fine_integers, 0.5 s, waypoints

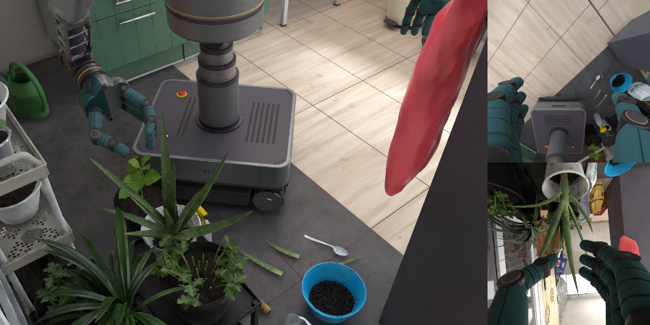R -112 -650 695, 67 -67 -32, 72 68 8, 50, tips 0 -41 232, 37 38 234, 0 38 234, -37 38 235. L 711 -99 741, 0 0 -100, 0 -100 0, 202, tips 0 120 232, 37 -117 234, 0 -117 234, -37 -117 234. Camera 319 -1622 1582, -9 72 -69, 99 13 0
-11201,-65000,69476,8158,17464,-4692,5042,0,-4075,23175,3685,3771,23440,0,3797,23446,-3685,3795,23457,71149,-9862,74058,-31397,3,35,20170,0,11954,23180,3685,-11691,23447,0,-11691,23447,-3685,-11691,23447

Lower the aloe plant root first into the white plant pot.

-11782,-64360,69730,8205,17639,-4514,5008,0,-4045,23167,3685,3782,23434,0,3832,23438,-3685,3805,23450,71147,-9856,74033,-31407,4,16,20170,0,11954,23180,3685,-11691,23447,0,-11691,23447,-3685,-11691,23447
